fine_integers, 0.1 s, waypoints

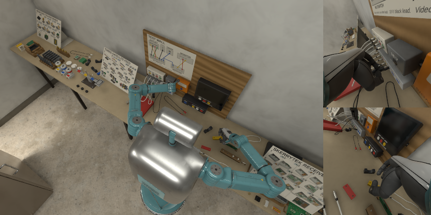R 407 -200 181, -14 22 -97, 85 53 0, 10, tips 18 29 106, 18 65 108, 6 43 74. L 583 376 162, 39 0 -92, 0 -100 0, 1, tips 18 -35 106, 19 -56 108, 6 -46 62. Base. Camera -271 -143 1418, 45 29 -84, 55 -83 1
40743,-20025,18134,-14074,-25463,-1863,1039,1779,2866,10637,1774,6505,10772,638,4307,7405,58310,37595,16221,30754,57,6246,57,1788,-3515,10601,1923,-5573,10767,633,-4571,6184,0,0,0

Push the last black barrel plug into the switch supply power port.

40696,-20045,18077,-14137,-25436,-1844,1095,1783,2866,10667,1769,6536,10744,637,4312,7421,60316,37915,15988,30757,-10,6268,19,1906,-4378,10146,2035,-4797,10288,636,-4575,6173,29,2,-8
